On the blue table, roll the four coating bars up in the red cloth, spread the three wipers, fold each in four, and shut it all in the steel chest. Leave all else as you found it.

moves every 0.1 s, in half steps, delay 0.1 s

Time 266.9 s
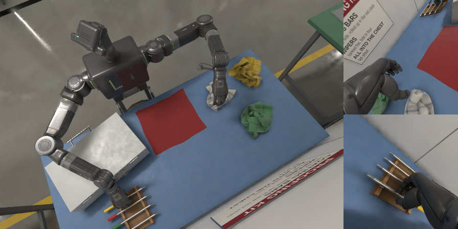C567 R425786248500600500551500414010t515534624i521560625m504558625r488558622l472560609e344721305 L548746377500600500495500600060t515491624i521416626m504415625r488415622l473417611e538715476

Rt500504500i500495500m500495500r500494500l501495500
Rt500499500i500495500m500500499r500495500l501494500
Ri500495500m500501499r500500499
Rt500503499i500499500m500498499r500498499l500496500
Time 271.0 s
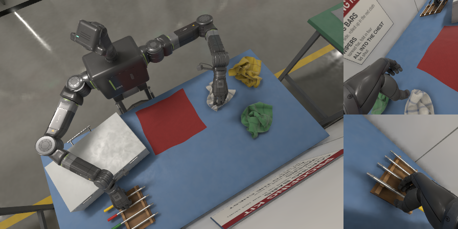C567 R425787248500600500551500414030t515524624i521569625m504570625r487569622l472572610e343722305 L548746377500600500495500600060t515491624i521416626m504415625r488415622l473417611e538714476

hold
Rt500503500i500497500m500498500r500497500l500497500
Rt500505500i500495500m500495500r500494500l500495500
Rt500505500i500495500
Rt500504500i500495500m500495500r500494500l500494500
Rt500504500i500495500m500495500r500494500l500494500
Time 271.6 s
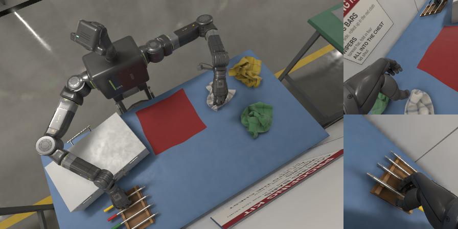C567 R425787248500600500551500414021t515529624i521564625m504565625r487564622l472567610e343722305 L548746377500600500495500600060t515491624i521416626m504415625r488415622l473417611e538714476

Rt500504500i500495500m500495500r500494500l500494500
Rt500504500i500495500m500495500r500494500l500494500
Rt500504500i500495500m500495500r500494500l500494500
Rt500504500i500494500m500495500r500496500l500494500
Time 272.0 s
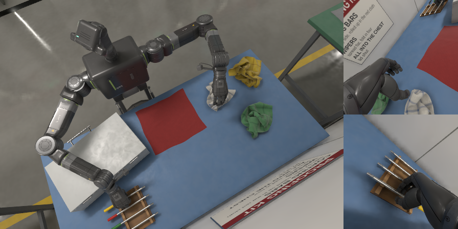C567 R425787248500600500551500414010t515534624i521558626m504559625r487557622l472559610e343722305 L548746377500600500495500600060t515491624i521416626m504415625r488415622l473417611e538714476

Rt500504500i500494500m500495500r501500499l501495500
Rt500499500i500495500m500495500r501500499
Rt500503499i500497499m500499500r501497499l500496499
Rt501510496i499494497m500499498r500498499
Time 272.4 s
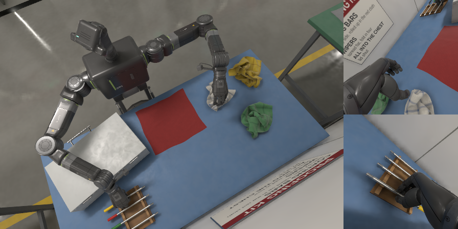C567 R425787248500600500551500414004t515535625i522554627m504554626r488556622l473553610e343722305 L548746377500600500495500600060t515491624i521416626m504415625r488415622l473417611e538714476

Rt502517494i499492496m500498497r500498499
Rt502518494i499491496m500496498r500497499
Rt501515495l501499500
hold
